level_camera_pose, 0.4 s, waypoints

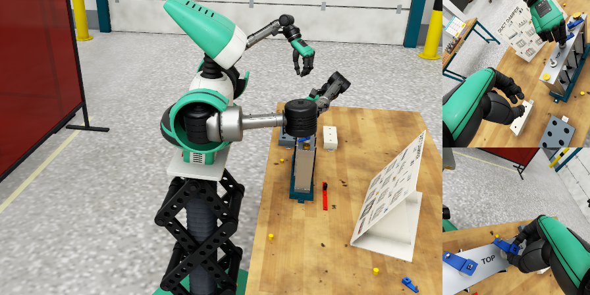R 332 766 1579, -2 100 1, -57 -2 82, 5, tips 15 34 124, 15 62 125, 7 45 63, -11 43 55, -22 42 51. L 333 656 1826, -1 100 0, -72 0 69, 8, tips 15 -36 124, 24 -58 125, 6 -58 126, -10 -40 66, -22 -39 59. Base. Camera 1012, 0 49 87, 100 0 0
R583692645498600501443498582005t500500500i500500500m500500500r500500500l500500500 L583664707499600500428500569008t500500500i500500500m500500500r500500500l500500500 B500500500

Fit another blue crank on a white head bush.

R583694645498600501443498582000t501509498i502492498 Lt500499500m500499500
